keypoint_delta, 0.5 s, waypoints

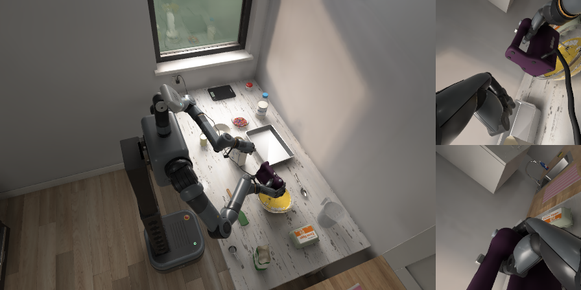R 443 1309 781, 79 -3 61, 61 6 -79, 27, tips 16 18 124, 25 63 123, 6 59 124, -16 81 120. L 281 1318 996, 41 86 30, -91 35 24, 0, tips 23 -43 81, 23 -47 124, 6 -44 75, -13 -41 67. Base. Camera 1552, 5 78 62, 100 -6 0

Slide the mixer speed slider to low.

R504497493510502489492502512t509533493i498479493m500496499r497494500 L499499499500500501500499501t500499500i500498501m500500500r501500501 B500500500
